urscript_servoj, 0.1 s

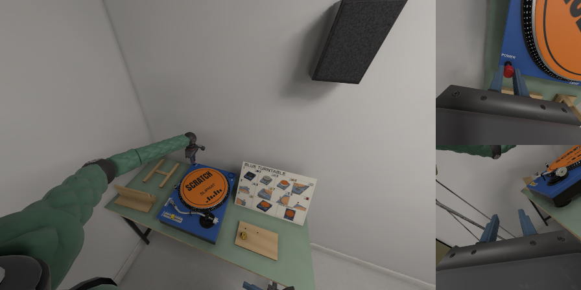R joints -47 28 -13 130 -70 49 99, 225 -68 202, 24 97 0, 88 -22 -43, 42. L joints 56 39 -71 74 66 -79 -68, 879 322 146, 0 0 -100, -98 18 0, 20. Torso joints 934. Base. Head 9 39. Camera 143 15 925, 77 12 -63, 16 -99 0
servoj([-0.8156, 0.4949, -0.2351, 2.2633, -1.2238, 0.8575, 1.7195]) # right
rq_move(158) # right
servoj([0.9793, 0.6800, -1.2455, 1.2857, 1.1498, -1.3801, -1.1801]) # left
rq_move(208) # left
set_torso([0.934])
set_base([0.000, 0.000, 0.0000])
set_head([0.1604, 0.6738])

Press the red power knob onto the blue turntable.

servoj([0.9792, 0.6795, -1.2448, 1.2826, 1.1482, -1.3771, -1.1804]) # left
rq_move(255) # left
set_base([0.000, 0.000, -0.0001])
set_head([0.1583, 0.6738])
